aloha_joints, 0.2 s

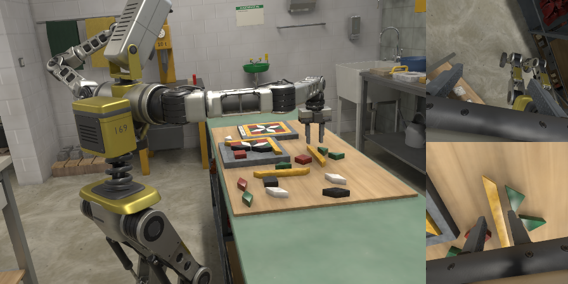R joints 90 52 -92 61 -89 88 -32, 537 -419 935, 0 0 -100, 66 -75 0, 37. L joints 169 72 -129 115 -54 115 -137, 281 339 1179, 0 0 -100, 0 -100 0, 110. Torso joints 399. Base. Camera -665 -974 1368, 71 63 -31, 64 -76 -8
[2.954, 1.261, -2.254, 2.004, -0.950, 2.010, -2.396, 1.00, 1.573, 0.909, -1.611, 1.069, -1.552, 1.536, -0.565, 0.33, 0.399, 0.000, 0.000, 0.000]

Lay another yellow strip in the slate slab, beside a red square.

[2.954, 1.261, -2.253, 2.004, -0.950, 2.010, -2.396, 1.00, 1.536, 0.991, -1.616, 1.150, -1.559, 1.494, -0.566, 0.33, 0.399, 0.000, 0.000, 0.000]
